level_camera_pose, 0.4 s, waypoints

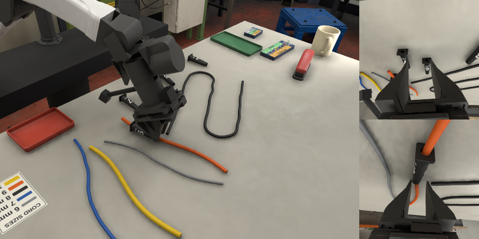R -24 479 510, 44 88 -19, 42 -2 91, 28. L -107 444 696, 22 93 -30, 67 8 74, 43. Camera 497, 4 64 76, 100 -6 0
R494620378544588481542498591028 L473611424522593470567508574043

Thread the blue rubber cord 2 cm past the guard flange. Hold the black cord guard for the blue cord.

R492612374541589480550497587028 L473610421522593471567507574037
